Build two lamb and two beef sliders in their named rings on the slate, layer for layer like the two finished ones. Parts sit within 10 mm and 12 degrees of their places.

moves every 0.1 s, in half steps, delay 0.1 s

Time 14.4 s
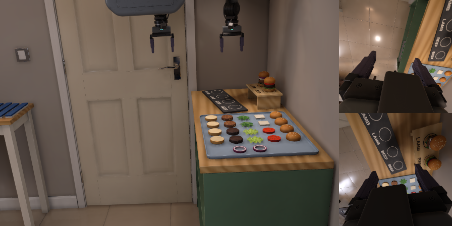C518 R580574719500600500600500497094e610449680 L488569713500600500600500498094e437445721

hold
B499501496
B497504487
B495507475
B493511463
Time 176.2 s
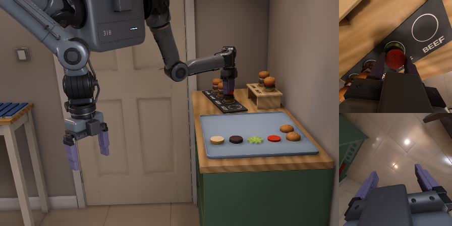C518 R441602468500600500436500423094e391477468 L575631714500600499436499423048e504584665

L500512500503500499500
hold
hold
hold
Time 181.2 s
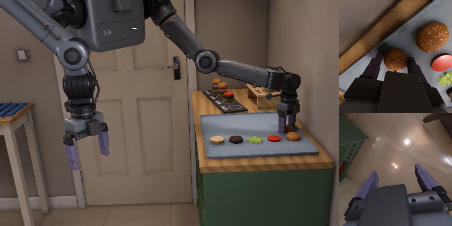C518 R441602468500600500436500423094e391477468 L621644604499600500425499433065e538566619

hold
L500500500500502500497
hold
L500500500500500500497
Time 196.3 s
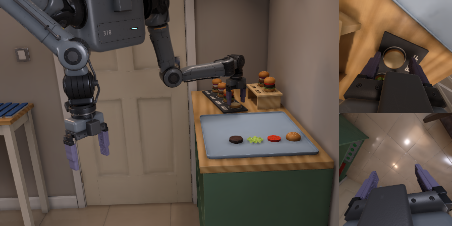C518 R441602468500600500436500423094e391477468 L580636684500600501408500461072e498587653

L513496400498498499500
L516502395
L516504395
L514504394500498500500
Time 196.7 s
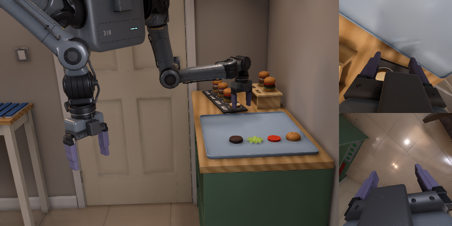C518 R441602467500600500436500423094e391477468 L584635662500600501408500460072e496588652

L510504394
L507504395498498499500e517498486
L504506395
L500506395
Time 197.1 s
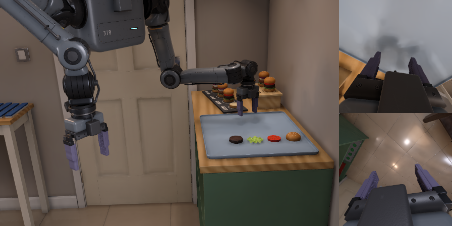C518 R441602468500600500436500423094e391477468 L586636638501600501409501459072e499588649

L496504393499498502500
L494504394
L494504394
L491504395498498499500
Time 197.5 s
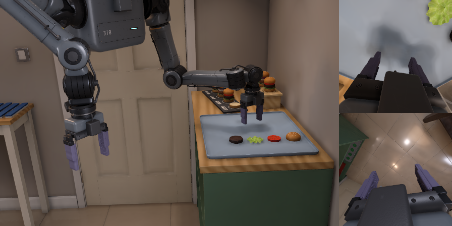C518 R441602467500600500436500423094e391477468 L585637614500600501409500458072e503587644

L489504394
L487504398
L490504406
L491502429
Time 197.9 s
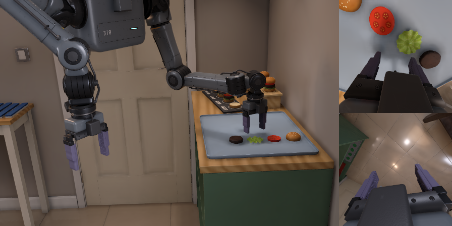C518 R441602467500600500436500423094e391477468 L583638591500600500410501457072e507586635

L494502451
L498502478
hold
L499500502
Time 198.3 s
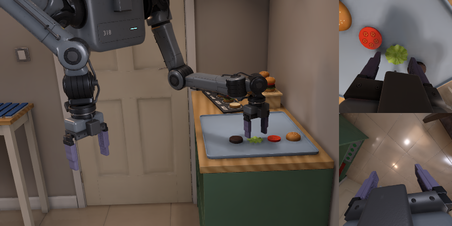C518 R441602467500600500436500423094e391477468 L582639582500600500410501457072e509585629

hold
L498502499500498500497
L497516501
L495530502499500502500
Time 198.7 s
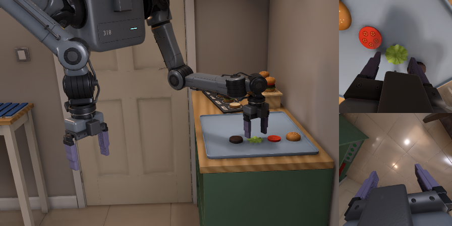C518 R441602467500600500436500423094e391477468 L582639582501600500410501456072e509585629

L495526502
L498516499
L502508501500500500497
hold
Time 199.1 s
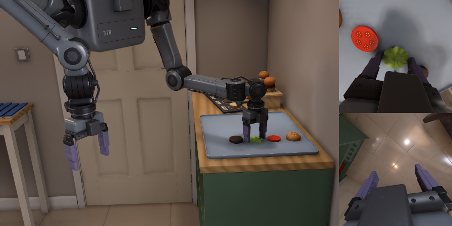C518 R441602468500600500436500423094e391477468 L581644582500600500410499457066e507585627

L500500500500500500497
hold
L500500500500500500497
hold
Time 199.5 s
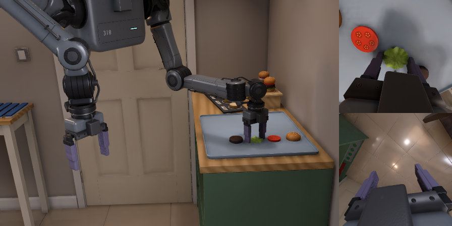C518 R441602467500600500436500423094e391477468 L581644582499600500410499457060e507585627

L500500500500500500497
hold
L500500500500500500497
hold
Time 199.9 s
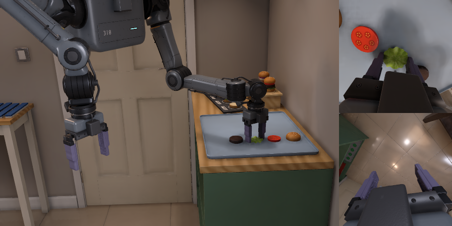C518 R441602467500600500436500423094e391477468 L581644582499600500410499457057e507585627

hold
L500498500
L500490500
L500480500
L500474500
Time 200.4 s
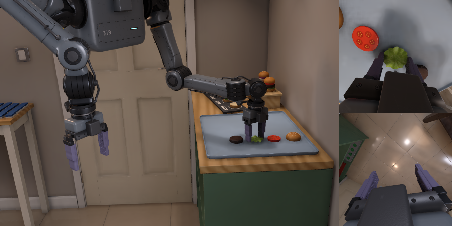C518 R441602467500600500436500423094e391477468 L581642582500600500410499457055e507585628

L500476500
L502484501
hold
hold
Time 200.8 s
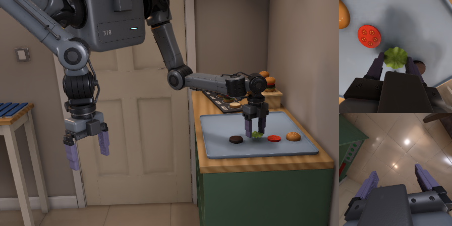C518 R441602468500600500436500423094e391477468 L581639583499600500410499457055e508585630

hold
L499500518
L500498543
L498496574500498500500
L499496595500494500500e481510551
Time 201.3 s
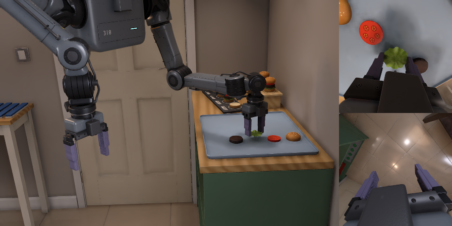C518 R441602467500600500436500423094e391477468 L581638587500600500410499457055e507586632

L500496605500494500500e479508552
L499496606500496500500e473506549
L498496608500496500500
L499496606502494501500
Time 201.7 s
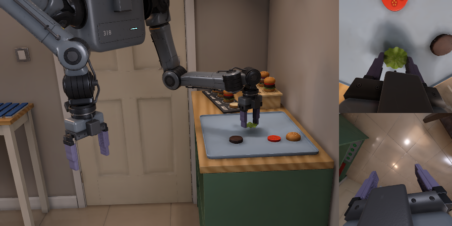C518 R441602468500600500436500423094e391477468 L581637609500600499412499453055e502588643

L499496606503494499500
L499494606501494498500
L497496606500494500500
L499496606502496501500
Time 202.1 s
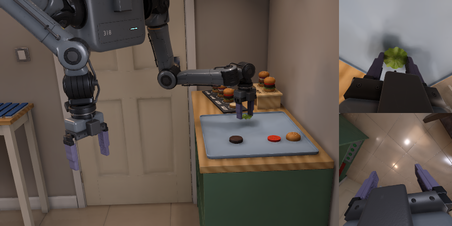C518 R441602468500600500436500423094e391477468 L580636633500600499414500449055e495588650

L501494607502496501500
L501494607500494500500
L499496606500494500500
L498496604503494499500
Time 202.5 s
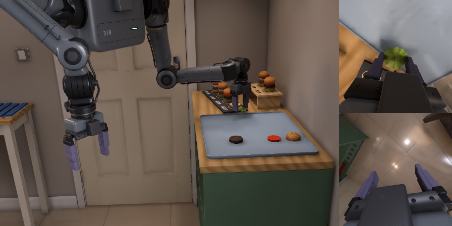C518 R441602468500600500436500423094e391477468 L580635658500600499416499446055e494588652

L499496602503494499500
L499500595
L499506577500496500500
L501512557500494500500
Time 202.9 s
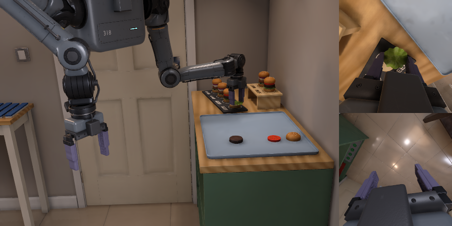C518 R441602468500600500436500423094e391477468 L579635682500600500418500443055e497587654

L501518532
L500520513
L499514502
hold
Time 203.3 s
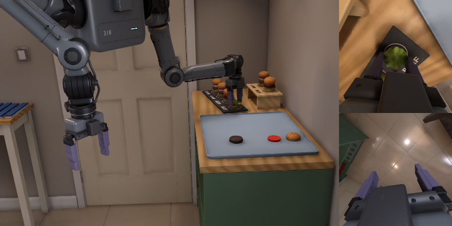C518 R441602468500600500436500423094e391477468 L579638689500600499419500441055e499587653

hold
L500500500500500500511
hold
hold
hold
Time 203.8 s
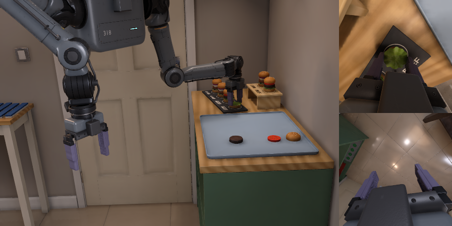C518 R441602467500600500436500423094e391477468 L579639689500600500419500441055e499587653

hold
hold
L500496500
L499482497
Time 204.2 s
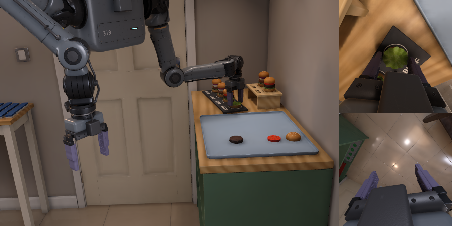C518 R441602467500600500436500423094e391477468 L579639688500600499419500441066e499587653

L499468493e494498524
L496468470500502500500
L490474442500506500500
L483488414500508500500
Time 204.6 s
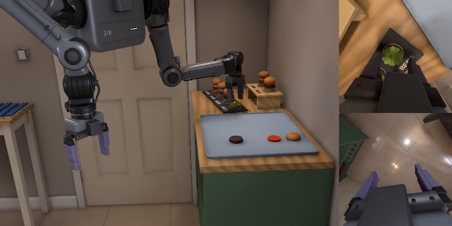C518 R441602468500600500436500423094e391477468 L579632684501600500419500442066e497587656

L482500399500510500500
L484506396500508500500
L484508396500508500500
L482508395500508500500
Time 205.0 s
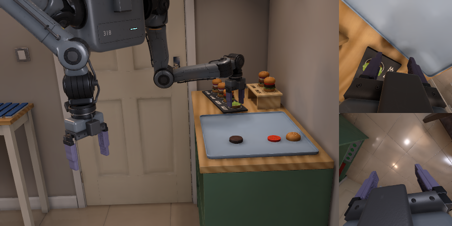C518 R441602467500600500436500423094e391477468 L575632659501600501414501448066e488588655

L482508395499508502500
L482508395499508502500e498498499
L484508396498508499500e503498499
L483508397498510499500
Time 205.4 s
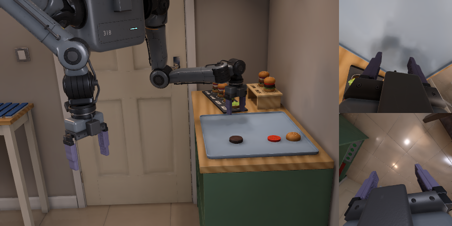C518 R441602468500600500436500423094e391477468 L571634638500600501412501453066e487588656

L484508396500510500500
L484508396500508500500
L482508395497508501500
L482508395497508501500
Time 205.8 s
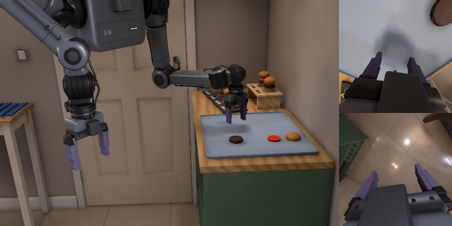C518 R441602467500600500436500423094e391477468 L567636615501600501409501459066e490588654

L482508395500508500500
L484508400500508500500
L484506407500508500500
L487504427
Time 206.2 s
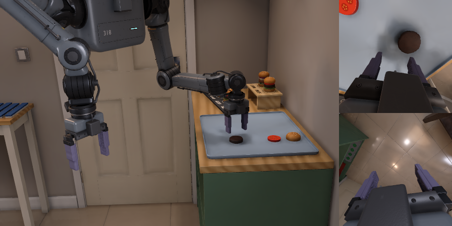C518 R441602467500600500436500423094e391477468 L564638592500600501406501465066e495588647

L492504452497502501500
L496502478
hold
hold
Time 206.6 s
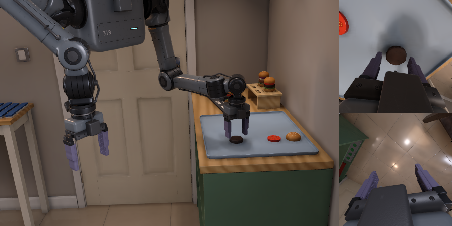C518 R441602467500600500436500423094e391477468 L562638582500600500406500466066e498588641

hold
L497518501500500500497
L497532501
L496528500
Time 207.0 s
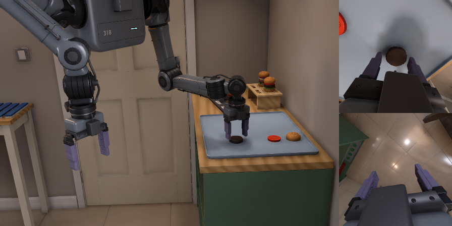C518 R441602468500600500436500423094e391477468 L562641583500600500406500466066e497588640

L500518500500500500497
L502508501
L500502500498500499497
L500500500
